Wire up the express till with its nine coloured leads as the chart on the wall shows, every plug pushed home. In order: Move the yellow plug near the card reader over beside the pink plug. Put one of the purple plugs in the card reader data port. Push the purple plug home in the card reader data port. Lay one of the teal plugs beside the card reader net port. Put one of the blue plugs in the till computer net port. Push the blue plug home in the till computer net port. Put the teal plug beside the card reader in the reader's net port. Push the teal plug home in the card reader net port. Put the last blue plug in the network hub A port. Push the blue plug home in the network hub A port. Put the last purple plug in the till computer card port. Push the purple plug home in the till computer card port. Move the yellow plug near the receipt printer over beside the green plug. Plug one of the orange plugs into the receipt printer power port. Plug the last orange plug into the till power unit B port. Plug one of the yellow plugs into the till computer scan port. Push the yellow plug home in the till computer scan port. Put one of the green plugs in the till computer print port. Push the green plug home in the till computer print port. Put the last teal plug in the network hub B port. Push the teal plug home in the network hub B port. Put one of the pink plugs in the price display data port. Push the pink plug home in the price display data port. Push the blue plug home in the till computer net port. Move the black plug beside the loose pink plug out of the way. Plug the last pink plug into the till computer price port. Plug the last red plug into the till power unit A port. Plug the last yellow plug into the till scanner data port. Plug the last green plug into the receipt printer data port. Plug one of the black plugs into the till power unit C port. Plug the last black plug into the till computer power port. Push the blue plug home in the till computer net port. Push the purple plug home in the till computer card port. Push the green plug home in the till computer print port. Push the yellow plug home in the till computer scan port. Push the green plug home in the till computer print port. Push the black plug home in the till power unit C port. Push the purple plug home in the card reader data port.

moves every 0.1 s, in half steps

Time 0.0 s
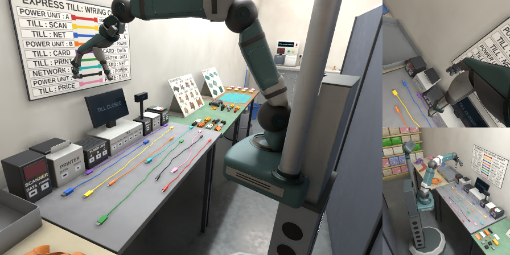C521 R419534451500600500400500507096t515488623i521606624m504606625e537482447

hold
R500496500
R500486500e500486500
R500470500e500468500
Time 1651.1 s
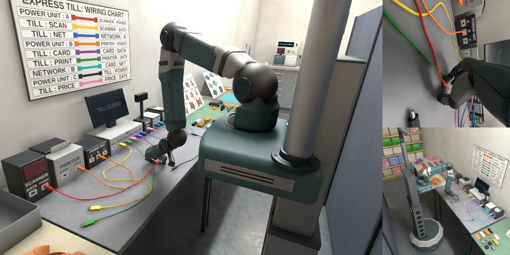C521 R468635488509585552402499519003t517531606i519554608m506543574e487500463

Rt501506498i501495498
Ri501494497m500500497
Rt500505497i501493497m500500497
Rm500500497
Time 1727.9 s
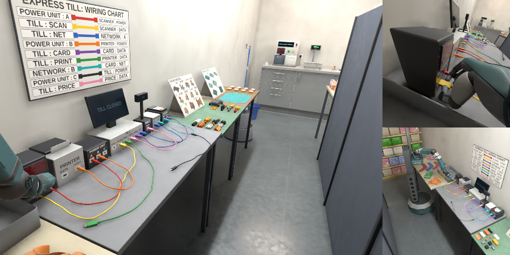C521 R380626411452584525537494593005t517533607i518560609m506545563e408512323

hold
R493498504
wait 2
R493498504
R491498504
R489498505
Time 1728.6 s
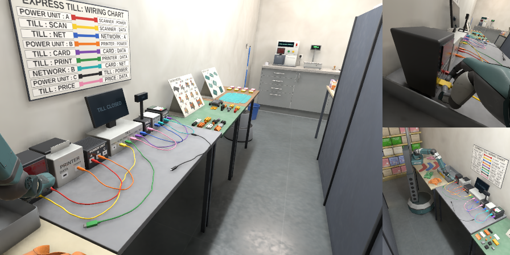C521 R380626411452584525537494593005t517533607i518560609m506545563e407512323

hold
R491498504
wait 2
R495498503
R496498501
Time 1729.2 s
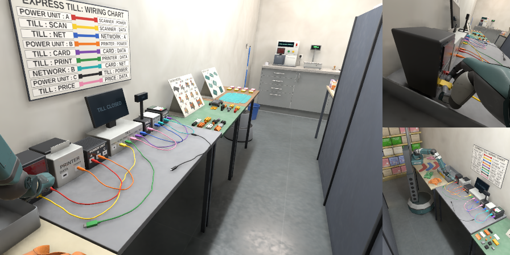C521 R380626411452584525537494593005t516533607i518560609m506545563e407512323

R500500500
R502500500
hold
R500500498500500500500
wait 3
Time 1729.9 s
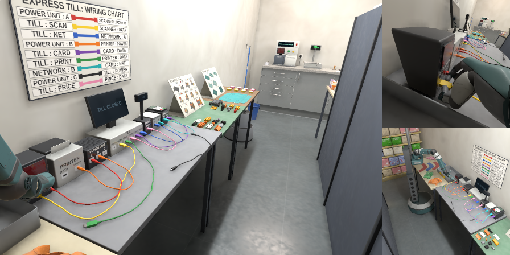C521 R380626411452584525537494593005t516533607i518560609m506545563e407512323

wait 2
R500500500t502517491i503483490
Rt499500500i500499500
Rt500498500i500502500
Rt500496500i499505500
Rt500493501i499507499m500499503
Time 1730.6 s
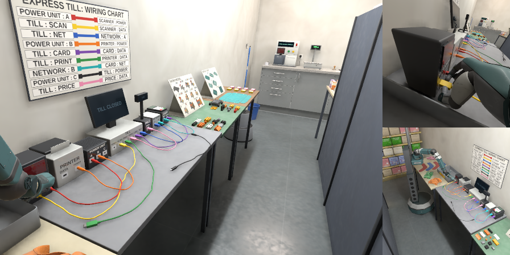C521 R380626411452584525537494593009t516530607i518563609m506545563e407512323

Rt501494500m500499506
Rt501498499i500503499
Ri500501499m500500506
Rm500500505
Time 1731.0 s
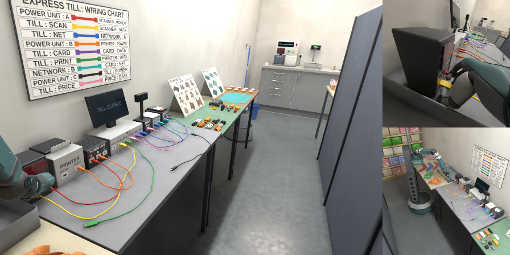C521 R380626411452584525537494593014t517527606i518567608m506544570e407512323

Rm500499505
Ri499500500
hold
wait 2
R505494497
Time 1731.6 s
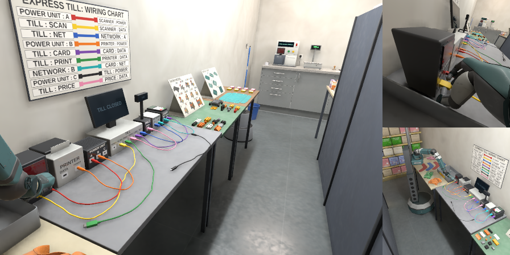C521 R380626411452584525537493593013t517527606i517566607m506543574e407512323

R513482493500500498500
R524468488501500498500
R535458483501502496500
R539454482500502494500
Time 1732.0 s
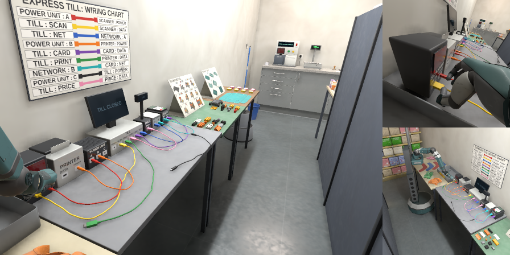C521 R384622409453585526537492592013t517527606i517567607m506543574e410505322

R537460483500500492500
R539472484500494485500
R543482483499490478500
R552488479499482469500
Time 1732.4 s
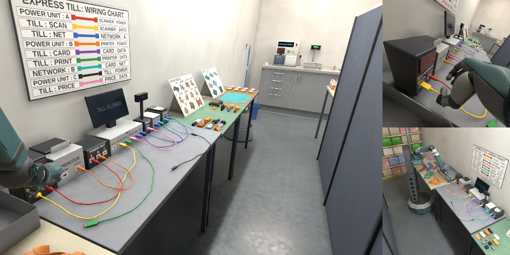C521 R394614405462589524533488594013t517527606i517567607m506543574e414496320

R564492476497476462500
R569496472496472458500
R571500470495470456500
R568508468496470458500
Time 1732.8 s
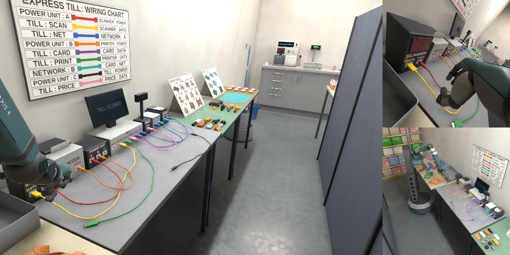C521 R409613398487598517509484598013t517527606i517567607m506543574e420490318

R565516469494472460500
R560522468493474465500
R556528469494474467500
R556530467494474467500
